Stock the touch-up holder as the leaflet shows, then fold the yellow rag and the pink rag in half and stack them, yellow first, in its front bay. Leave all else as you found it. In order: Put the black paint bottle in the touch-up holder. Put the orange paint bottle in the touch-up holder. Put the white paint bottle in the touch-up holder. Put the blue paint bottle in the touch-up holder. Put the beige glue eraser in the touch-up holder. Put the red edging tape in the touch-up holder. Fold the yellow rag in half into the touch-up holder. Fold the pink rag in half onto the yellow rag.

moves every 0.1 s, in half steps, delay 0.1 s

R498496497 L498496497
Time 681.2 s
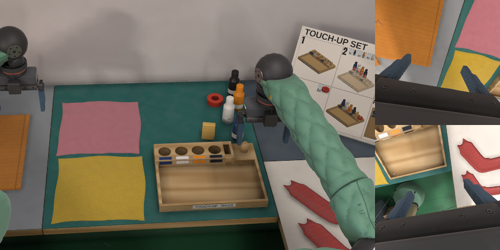C541 R563768547500600500599500511110e605741431 L400782586500600500599500512110e295754521

B500497500
L499498498 B500488500
B500478500
B500470500
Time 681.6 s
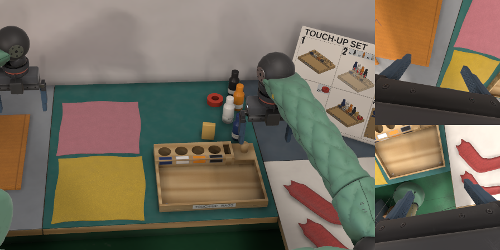C541 R565767547500600500599500511110e608741431 L401782587500600500599500512110e298754521

B500463500
B500460501
B500461501
B500465500
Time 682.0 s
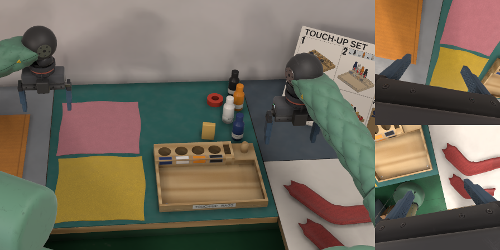C541 R581768549500600499599501511110e623741433 L418782588500600500599500512110e313754523

R494494495 B500472499
B500482500
hold
hold
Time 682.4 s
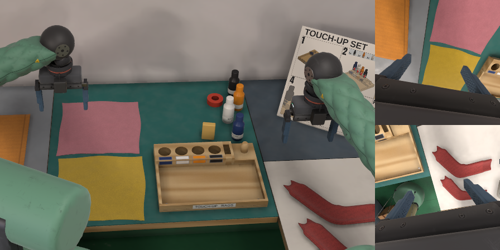C541 R593768551500600500599501512110e634742435 L429782590500600500599500512110e324754523

hold
hold
hold
R494506525503502500497 L502498499
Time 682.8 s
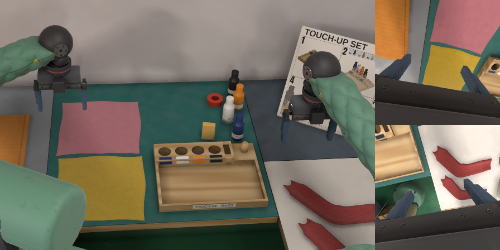C541 R592767550500600500599500512110e635741434 L429782590500600500599500512110e324754524

R480510553506506501500
R472518573506508501492
R471520584507508500490
R467520592509510498500
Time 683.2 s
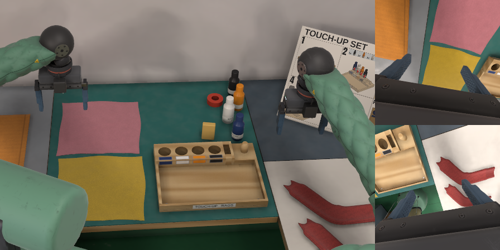C541 R589771563499600503600501507097e632758448 L429782590500600500599500512110e324754524

R466520595509510498495e449574608 L498494494
R468520597509510498500e457528592
R469518596510510500495e463500580
R469518596510512500500e464492575
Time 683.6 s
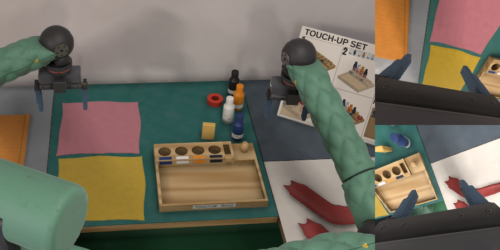C541 R582776585500600508600500500087e623771469 L429782590500600500599500512110e324754524

R469522598512512499495e456504581
R469520598510510497500
R469522598512510499495
R469520596512510499500
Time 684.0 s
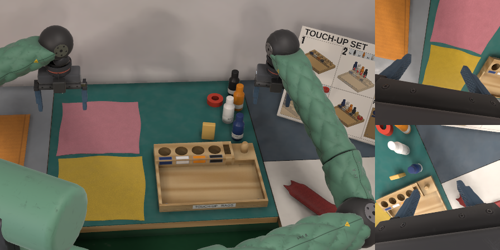C541 R576782607501599515600500492077e615772485 L429782590500600500599500512110e324754524

R469520596510510497495
R469520596509512498500
R469520598512512499495
R472520599510510497500
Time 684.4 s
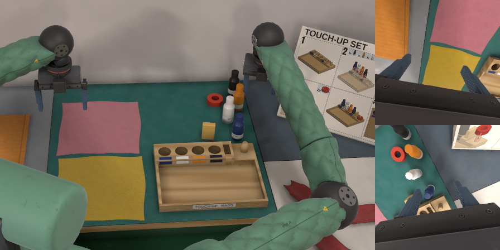C541 R570787629503598521599501483067e603775500 L429782590500600500599500512110e324754524

R472520596510510497495
R470520597510510497500
R471520594510510497495e409502576
R471518594510510497500e402498576
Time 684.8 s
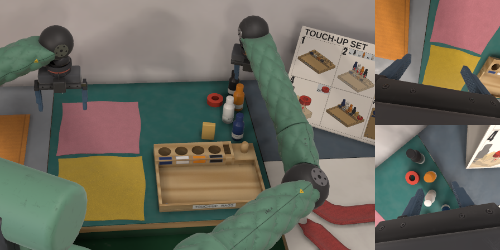C541 R563793650506596526597500476057e588776515 L429782590500600500599500512110e324754524

R471520594510510497497e396490575
R476514581509510496500
R482510563508508497500
R491502534506504498500
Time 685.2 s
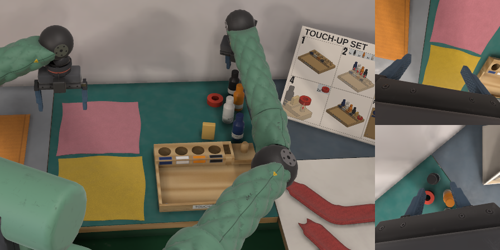C541 R558798670510595530595500469054e570774529 L429782590500600500599500512110e324754524

R497496510
hold
hold
hold
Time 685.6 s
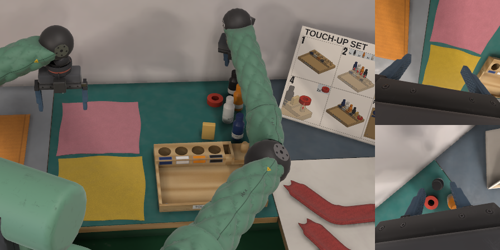C541 R557798673511594532595500468054e566772531 L429782590500600500599500512110e324754524

hold
hold
R499492496
hold
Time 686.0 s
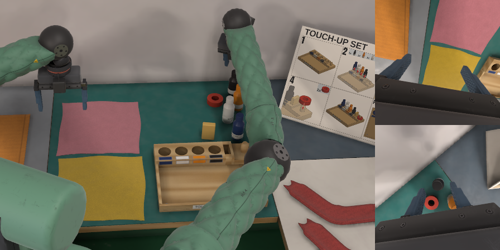C541 R557798673511594532595500468054e566772531 L429782590500600500599500512110e324754524

hold
hold
R497518500
R497540502
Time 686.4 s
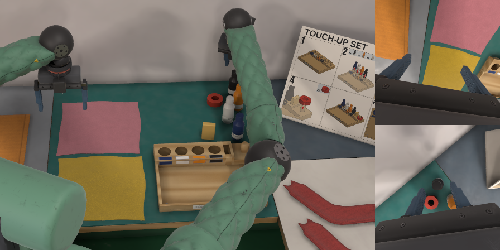C541 R557798673511594532595500468054e566772531 L429782590500600500599500512110e324754524

R497548502502502499500
R497542502
R497524500
R498506497
